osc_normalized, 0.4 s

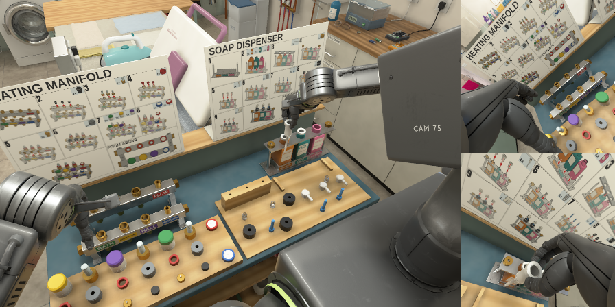R 555 -225 260, 0 0 -100, 97 -26 0, 22, tips 13 21 104, 20 56 105, 5 56 105, -8 33 49, -18 34 44. L 401 347 332, 0 0 -100, -100 0 0, 81, tips 13 10 103, 18 -89 104, 3 -90 105, -11 -90 102, -24 -88 86. Base. Camera 17 250 794, 64 -33 -69, -45 -89 1

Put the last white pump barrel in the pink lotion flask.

[0.169, -0.528, 0.155, 0.005, 0.004, 0.003, 0.82, 0.000, 0.000, 0.000, 0.000, 0.000, 0.000, 0.000, 0.000, 0.000, 0.003, 0.006, -0.004, 0.000, 0.000, 0.000, 0.000, 0.000, 0.000, 0.000, 0.000, 0.000, -1.00, 0.000, 0.000, 0.000, 0.000, 0.000, 0.000, 0.000, 0.000, 0.000, 0.000, 0.000, 0.000, 0.000, 0.000, 0.000, 0.000, 0.000, 0.000]
